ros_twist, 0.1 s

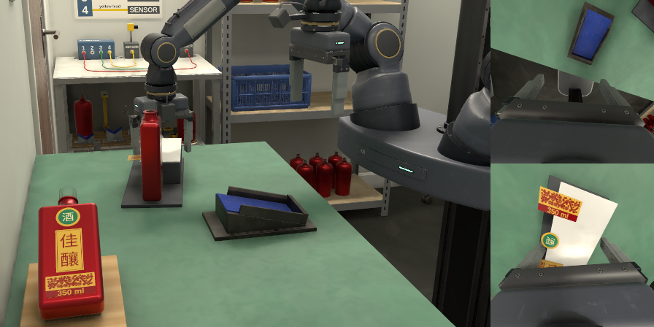R 566 -306 879, 0 -1 -100, -100 3 0, 110. L 437 87 1058, 0 0 -100, 0 -100 0, 110. Base. Camera 1059 929 1291, -47 -82 -32, -87 49 2

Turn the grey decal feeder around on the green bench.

right_twist: {linear: {x: -0.007, y: -0.018, z: -0.005}, angular: {x: 0.00, y: -0.04, z: 0.28}}
right_gripper: {position: 0.110}
left_twist: {linear: {x: 0.000, y: 0.000, z: 0.000}, angular: {x: 0.00, y: 0.00, z: 0.00}}
left_gripper: {position: 0.110}
cmd_vel: {linear: {x: 0.000, y: 0.000}, angular: {z: 0.00}}
